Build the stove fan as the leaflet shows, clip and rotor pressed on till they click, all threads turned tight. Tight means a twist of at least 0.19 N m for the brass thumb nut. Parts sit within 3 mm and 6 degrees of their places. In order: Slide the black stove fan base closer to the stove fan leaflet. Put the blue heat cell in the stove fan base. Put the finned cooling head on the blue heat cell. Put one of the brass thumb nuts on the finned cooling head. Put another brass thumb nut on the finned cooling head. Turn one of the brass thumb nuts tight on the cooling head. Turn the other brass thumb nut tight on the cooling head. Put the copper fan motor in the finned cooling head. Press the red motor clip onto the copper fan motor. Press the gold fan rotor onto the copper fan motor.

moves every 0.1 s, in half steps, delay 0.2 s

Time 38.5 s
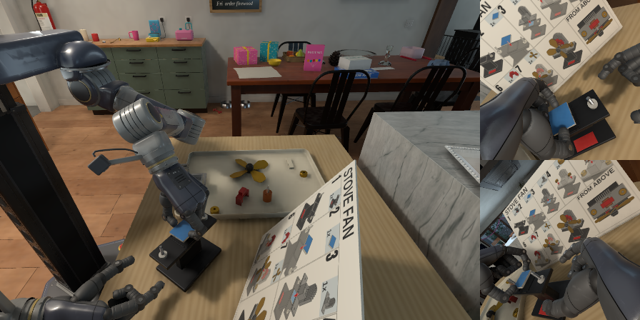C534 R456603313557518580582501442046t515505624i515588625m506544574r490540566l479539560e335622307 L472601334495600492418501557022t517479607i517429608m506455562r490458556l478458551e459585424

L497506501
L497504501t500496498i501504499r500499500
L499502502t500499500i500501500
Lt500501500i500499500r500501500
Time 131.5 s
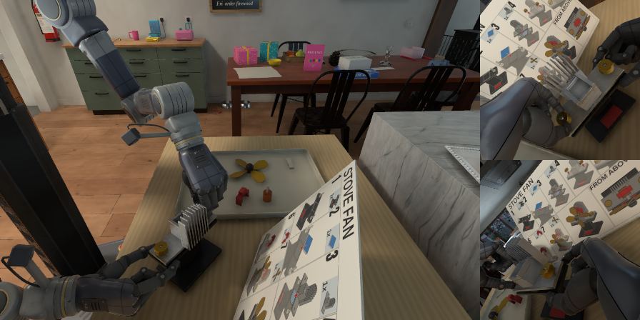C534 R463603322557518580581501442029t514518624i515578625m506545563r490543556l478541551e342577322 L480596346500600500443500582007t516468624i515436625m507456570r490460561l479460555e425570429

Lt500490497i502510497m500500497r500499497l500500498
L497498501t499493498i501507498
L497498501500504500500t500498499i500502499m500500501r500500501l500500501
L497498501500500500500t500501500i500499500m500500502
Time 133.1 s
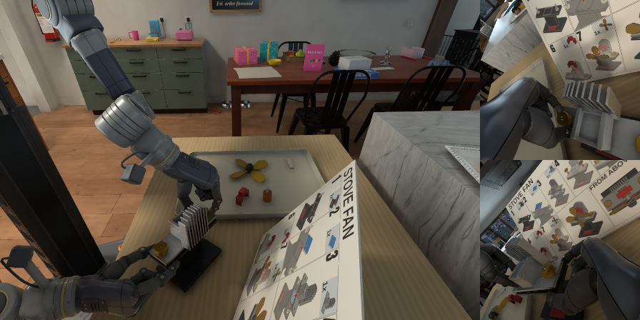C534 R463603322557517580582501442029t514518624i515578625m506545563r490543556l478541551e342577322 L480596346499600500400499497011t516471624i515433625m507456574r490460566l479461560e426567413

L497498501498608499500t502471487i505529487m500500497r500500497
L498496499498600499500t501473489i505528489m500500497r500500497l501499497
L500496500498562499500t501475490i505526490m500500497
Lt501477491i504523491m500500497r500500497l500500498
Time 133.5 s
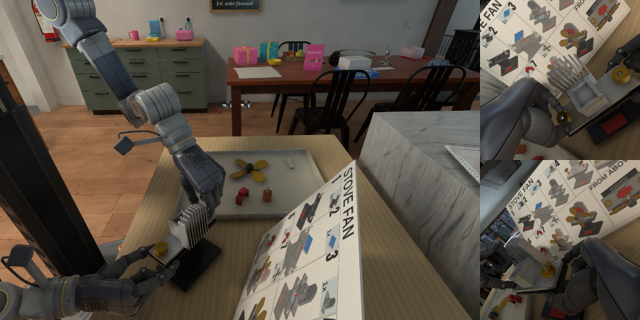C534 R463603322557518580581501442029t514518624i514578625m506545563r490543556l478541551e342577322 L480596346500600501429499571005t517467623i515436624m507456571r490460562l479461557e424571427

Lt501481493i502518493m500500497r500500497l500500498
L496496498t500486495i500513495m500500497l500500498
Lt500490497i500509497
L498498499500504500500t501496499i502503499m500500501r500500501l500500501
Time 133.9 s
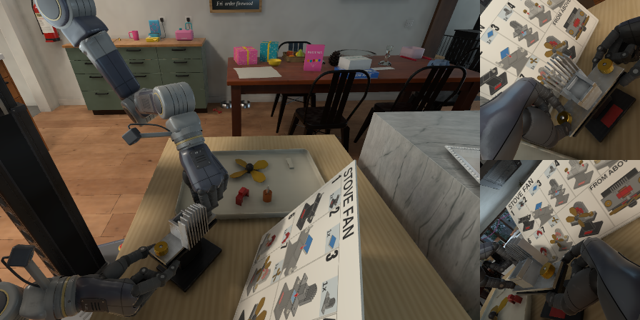C534 R463603322557518580581501442029t514518624i514578625m506545563r490543556l478541551e342577322 L480596346500600501443500582006t516468624i516436625m507456567r490460559l479460553e425571429

L498498499500500500500t501500500i501500500m500500502
L497498501500460500500t501501500i501498500
L497500501500416500500t501502499i501497500e487504478
L497498501500396500500i501498500
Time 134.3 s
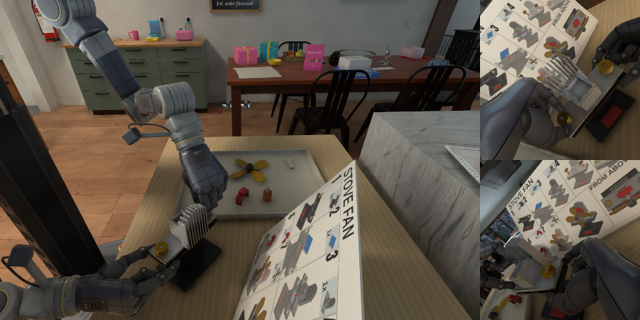C534 R463603322557518580581501442029t514518624i514578625m506545563r490543556l478541551e342577322 L480596346500600501440499580009t515470624i517435625m507456567r491460559l479460554e426570429

L499498502501392498500t500501500
L499500502501392498500
L499498502501398498500t499499501i497500501m499500507r500500507l500501506
L499496502503434499500i497501501
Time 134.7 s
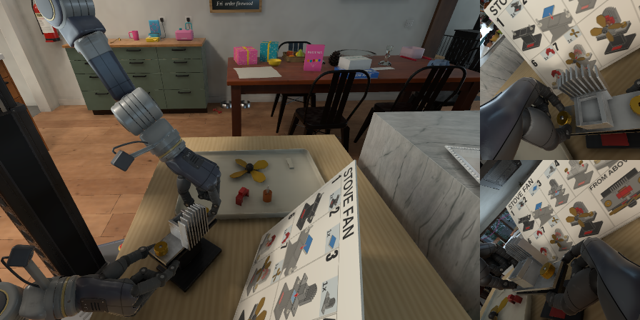C534 R463603322557517580581501442029t514518624i514578625m506545563r490543556l478541551e342577322 L480596346500600500400500505012t516471624i518432625m507456567r491460559l479460554e425569417

L499498502502480501500i498503500
L499500502500538500500t500497499i500504499
L498500504500584500500t501489497i502512497m500500498r500499498l501499498e491524565
L498500506500602500500t502482495i503517495m500500497r500500497
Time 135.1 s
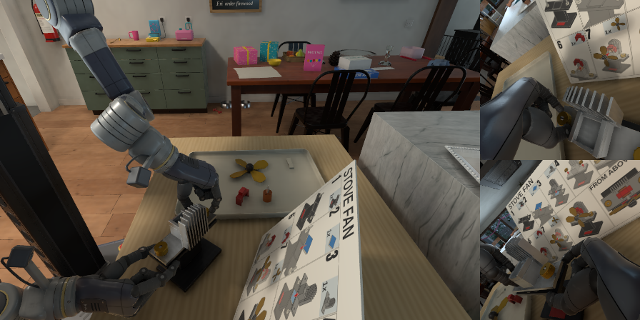C534 R463603322557517580582501442029t514518624i515578625m506545563r490543556l478541551e342577322 L480596345500600500402500481011t515470624i515433626m506457574r491460566l478461560e426566410

L498498504500608500500t501477492i504522492m500500497l501500497
L499498502500608500500i503521492m500500497r500500497l501500497
L499498502498600499500t498481493i502519493m500500497r500500497
L500496500496562498500t496489497i501512497m500500497l500500498
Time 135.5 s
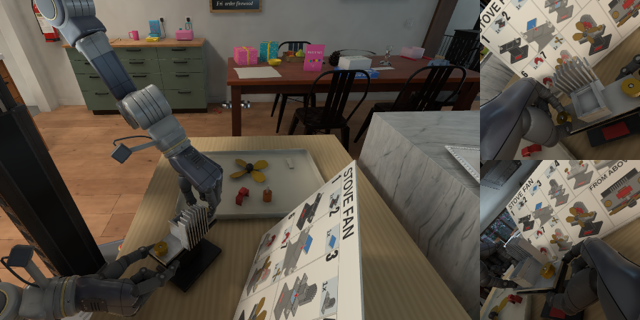C534 R463603322557517580581500442029t514517624i514578625m506545563r490543556l478541551e342577322 L480596346499600501417499555006t518467624i517436625m506456571r491460563l479461557e424571424

L500496500498522499500t494493498i501509498m500500497r499500497l500500498
Li502509498m500500497l500500498
L497498501t494493498i502508498m500500497r500499497l500499498
Lt494494498i501507498m500500497l500499498
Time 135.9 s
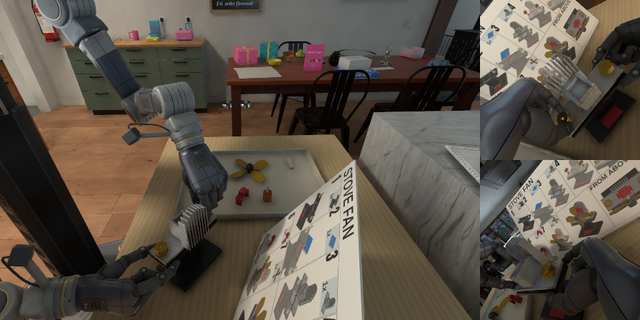C534 R463603322557517580581501442029t514517624i514578625m506545563r490543556l478541551e342577322 L480596346500600500443500582007t518468624i515436625m506456567r490460559l479461554e426570429

Lt495495498i501505498m500499498
L497498501500502500500t498497499i500503499m500499500
L497498501500506500500t501500500i501500500m500500502r500501501l500501501
L499500502500482500500t502501500i500499500
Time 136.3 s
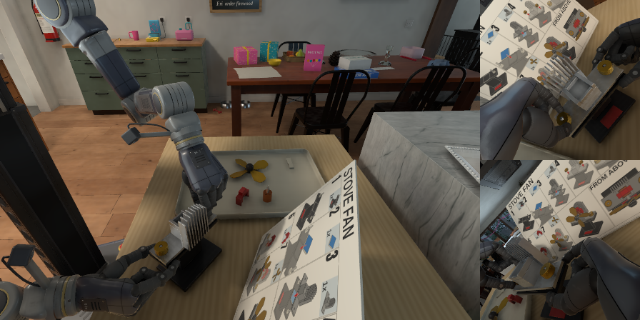C534 R463603322557517580581501442029t514517624i514578625m506545563r490543556l478541551e342577322 L480596346500600500443500582008t516469624i515435625m506456564r491459558l479460552e425570429

L499500502502436501500t501502500i500498500
L498500499500404500500t500503500i500497500
L498498499501394498500e503492456
L497498501501392498500i500500501
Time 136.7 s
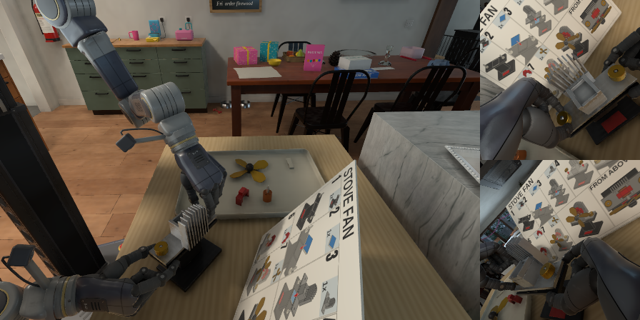C534 R463603322557518580581500442029t514518624i514578625m506545563r490543556l478541551e342577322 L480596346499600501421499561011t517471624i515433625m506456566r491460559l478461553e424571427

L500498500501392498500t500502500i500501500m500501503r499500503l500500502
L498498499501414498500t498498500i500505500m500500508r499499507l500500507
L497496501501456498500t499490498i501509498m500500507l501500505
L498498504500510500500t498497500i499503500m500499505l501500504
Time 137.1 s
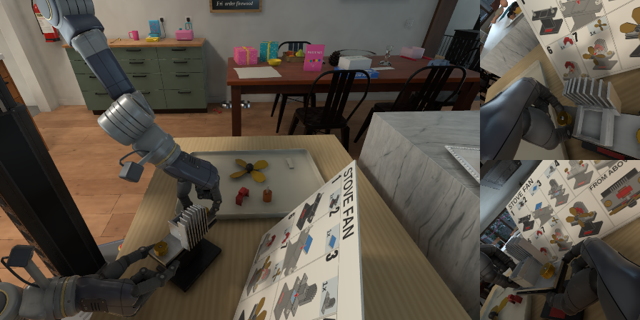C534 R463603322557517580581501442029t514517624i514578625m506545563r490543556l478541551e342577322 L480596346500600500401500486013t517473624i515432626m506457568r490461560l478461554e425568415

L498500504502564501500t500493498i501509497m500500501r500499500l501500500
L498498504502596501500t500486496i502516495m500500497r500500497l500500497
L499498502499606502500t501483495i503518494l500500497e492520568
L497498501497608501500t499483495i503518494m500500497r500500497
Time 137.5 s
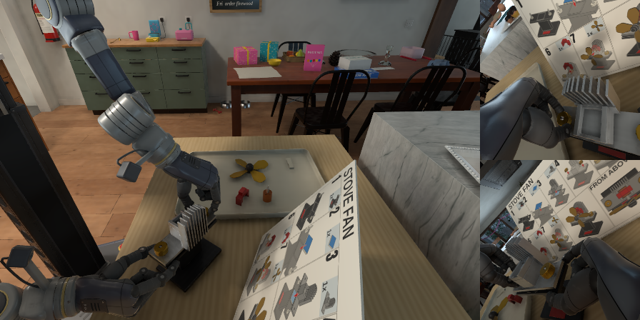C534 R463603322557517580582501442029t514518624i515578625m506545563r490543556l478541551e342577322 L480596346500600501400500507008t516469624i515436625m506456573r490459565l479461559e425568415

L496498500498608499500t497485495i503517494m500500497r500500497l501499498
L496498498498584499500t494489496i503516495m500500497l501499498
L496496498498540499500t495493498i502511497m500500497r500500497l501499498
L496496498t495496498i502508498m500500497r500499497l500500498
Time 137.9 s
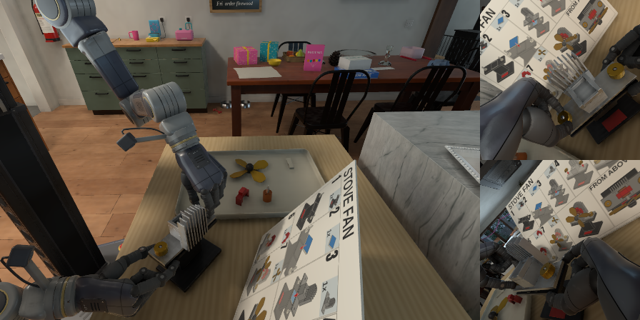C534 R463603322557518580581501442029t514517624i514578625m506545563r490543556l478541551e342577322 L480596346500600501439499579007t519468624i515436625m507456569r490460561l479460555e425570429

Lt495495498m500500497l500500498
Lt496494498m500500497r500499498l500500498
Lt499496499i500504499m500500499r500500499l500500499
Lt502499500i499499500m500500502r500501501l500500501
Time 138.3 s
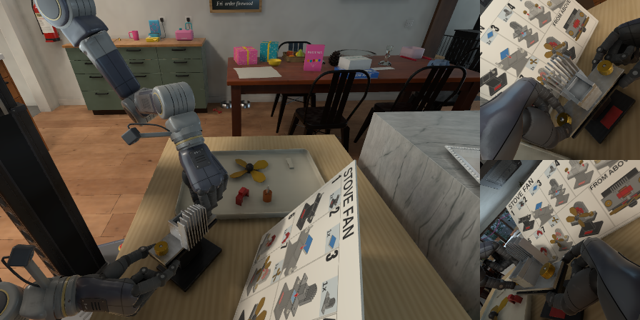C534 R463603322557517580582501442029t514517624i514578625m506545563r490543556l478541551e342577322 L480596346500600500443500582008t515470624i516437625m507456565r490459558l479460552e426570429

Lt502501500i499497500m500500502
Lt502502500i500496500r500500501
Lt501503500i500496500
Li500498500
Lt500503500i500499500m500500502r500500502l501500501
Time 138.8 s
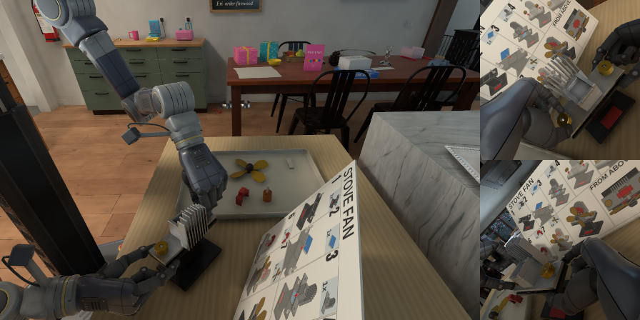C534 R463603322557517580581501442029t514517624i514578625m506545563r490543556l478541551e342577322 L480596346500600500443500582012t517472624i515433625m507456566r490459559l478460553e426570429

L497500501t499502500i500499500m500500505l500500503
L497500501500478500500t498502500m500500506l500500503
L497500501500440500500m500500505r500500502l500500503
L497500501500414500500r500500502
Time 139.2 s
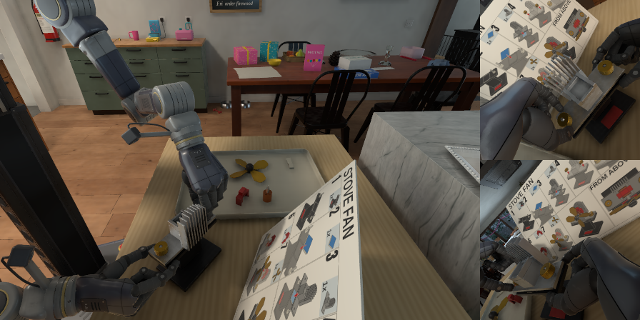C534 R463603322557517580582501442029t514517624i514578625m506545563r490543556l478541551e342577322 L480596346500600500437500578016t517475624i515431625m507456571r490459561l478460556e425571428

L497498501501406498500m499500502r500500502l500500502
L500498500501426498500r500500502e511488463
L500498500501464498500r500500502
L499498502r500500502
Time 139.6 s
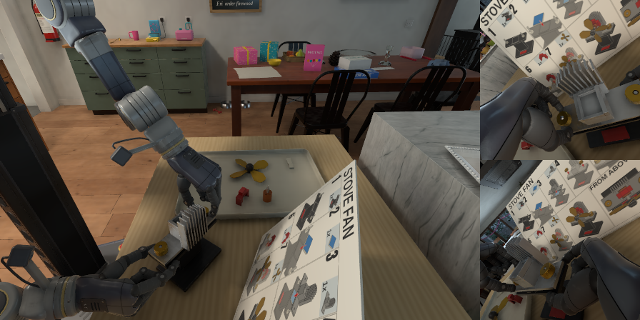C534 R463603322557517580582501442029t514517624i514578625m506545563r490543556l478541551e342577322 L479596346500600500405500532017t516475624i515431625m506457574r490459563l478460558e423571423

Lr500500502l501501501
Lt499500500
hold
L499500502
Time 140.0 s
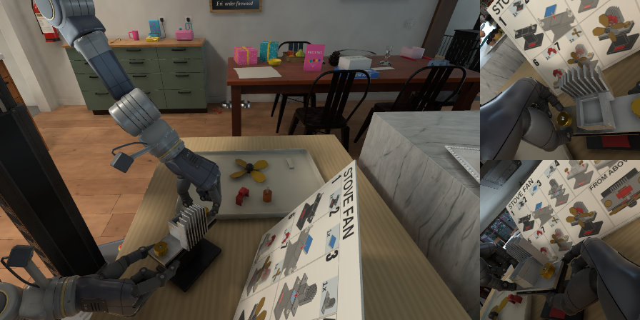C534 R463603322557517580582501442029t514517624i514578625m506545563r490543556l478541551e342577322 L480596346500600501403500523017t515476624i516431625m506457574r490459566l479461559e424570421

Lt500496500i500504500
hold
Lt500496500
Lt500496500i500504500
hold
Lt500501500i499500500
Lt501487496i502513496m500500499r500500499l500500499
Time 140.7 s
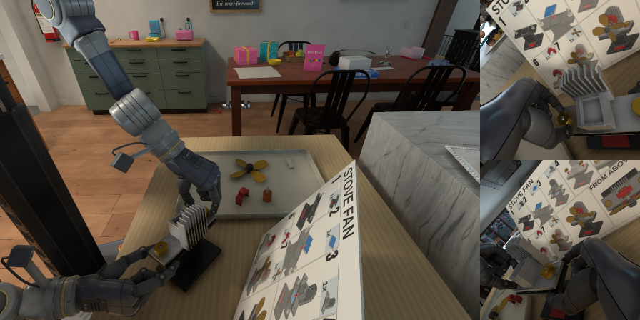C534 R463603322557517580582501442029t514518624i514578625m506545563r490543556l478541551e342577322 L480596346500600501403500523009t515470624i516435625m506457574r490459566l479461559e424570421

Lt502473489i504527489m500500497r500500497l500500497
Lt504464483i506535482
Lm500500497r500500497l501500497
Lt504465484i507535483m500500497r500500497l501499498
Lt503468486i505532485m500500497l501499498
L498498504500512500500t503472488i504528488m500500497r500500497l500500498
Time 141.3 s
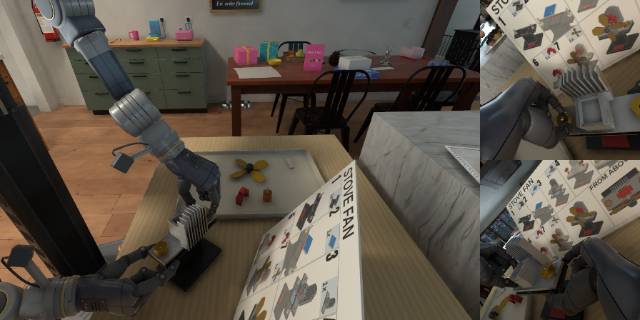C534 R463603322557517580582501442029t514517624i515578625m506545563r490543556l478541551e342577322 L480596346500600501403500523006t515468623i517437624m506456570r490460562l479461556e424570421

L498498504500536500500t503474490i503524490m500500497l500500498
L498498504500552500500t503473489i504525489m500500497r500499497l500500498
L498498504500556500500t502470487i505529487m500500497l500499498
L499498502500554500500t501467484i507532484m500500497r499499498
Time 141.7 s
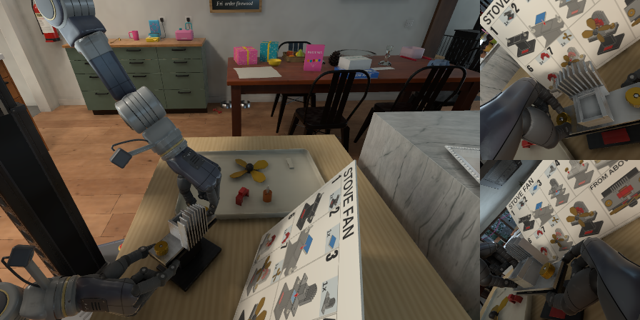C534 R463603322557517580582501442029t514517624i515578625m506545563r490543556l478541551e342577322 L480596346500600501411500545006t518468624i515437625m506456566r491459559l479460553e423571424

L497498501499550502500t499466483i507534482m500499498r499499498l500499499
L497498501497544501500l500499499
L499498502498536499500t496468484m500499499r500499499
L501498503500524500500t495470485r500499499
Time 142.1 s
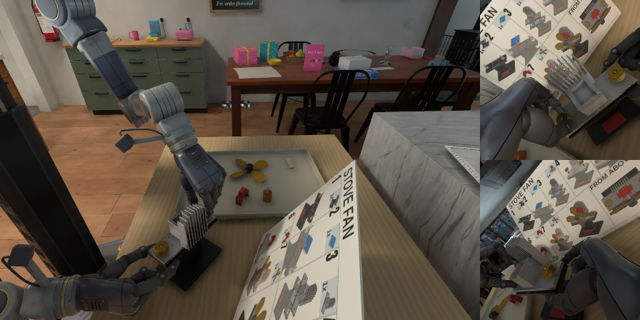C534 R463603322557517580582501442029t514517624i515578625m506545563r490543556l478541551e342577322 L480596346500600501430499572003t522465623i515438625m506456563r490458556l478459551e424571427

L501498503500512500500
Lt493470486i507534482
hold
hold
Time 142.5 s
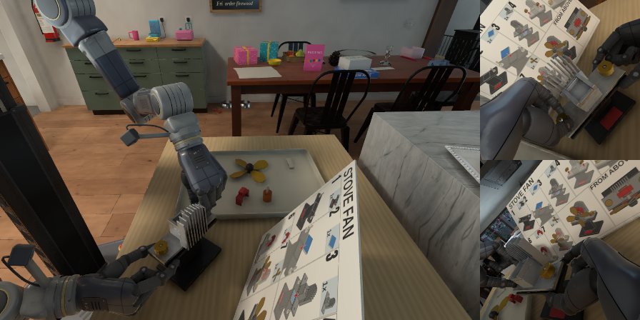C534 R463603322557517580582501442029t514517624i515577625m506545563r490543556l478541551e342577322 L480596346500600500442500581003t523464623i515438624m506455562r490457556l478458551e425571429

L499500502t492470485
Lt492470485i506534482
hold
hold
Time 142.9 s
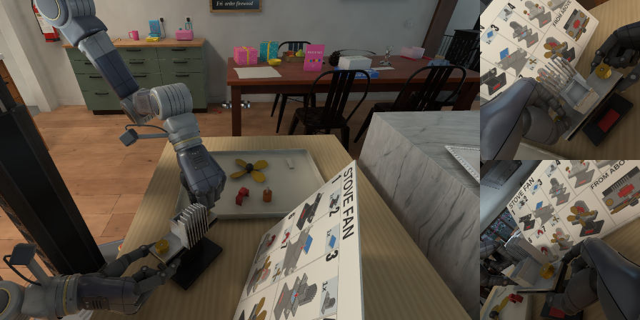C534 R463604323557517580582501442029t515517624i515578625m506545563r490543556l478541551e342577322 L479596345499600499442500581000t520460622i517444623m506455562r490457556l478458551e425571429

hold
Lt501474485i505527484
L501500507t500475486i505528484
Lt500476486i505527484
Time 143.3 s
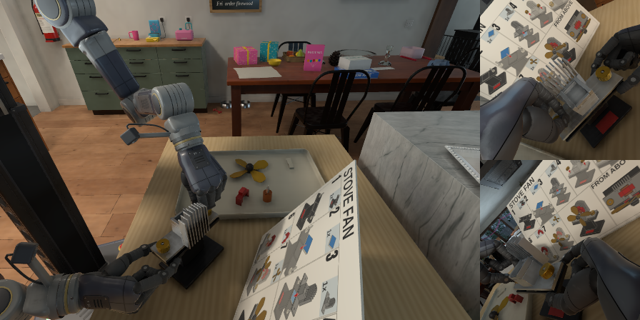C534 R463604323557517580582500442029t515517624i515577625m506545563r490543556l478541551e342577323 L479596345498600498441500581000t520455620i518447623m506455562r490457556l478458551e425571429

Lt498484490i504522488m500500502r500500501l500500501
Lt496503499i501505498m500500504r500501502l501502503
Lt494521503i498487502m500501509r500502506l501503505
Lt494525504i497482503m500501505r500502509l500502504
